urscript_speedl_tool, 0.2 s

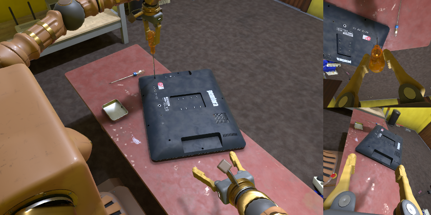R 140 626 355, -29 47 84, 92 -9 37, 100. L -45 580 919, 1 100 1, -68 0 73, 31. Camera 846, -1 74 68, 100 1 0

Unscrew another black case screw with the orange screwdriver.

speedl(in_tool([0.000, 0.000, 0.000, 0.00, 0.00, 0.00]), a=5) # right
rq_move(0) # right
speedl(in_tool([-0.001, -0.005, 0.005, -0.01, 0.01, -0.59]), a=5) # left
rq_move(199) # left
